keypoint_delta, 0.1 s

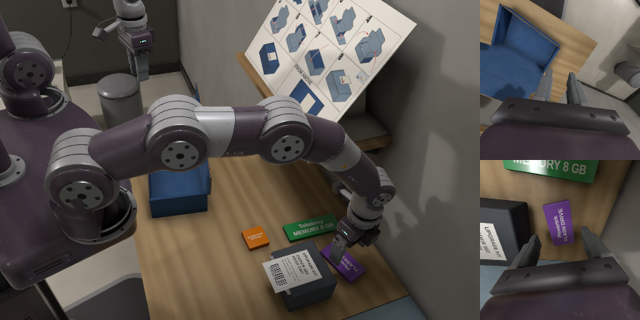R 299 780 514, 1 100 0, 81 -1 59, 79. L -233 543 877, 0 100 0, -58 0 81, 30. Base. Camera 846, 4 69 72, 100 -5 0

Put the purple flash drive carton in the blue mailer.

R500510500500500501500500501 L500500500 B500500500
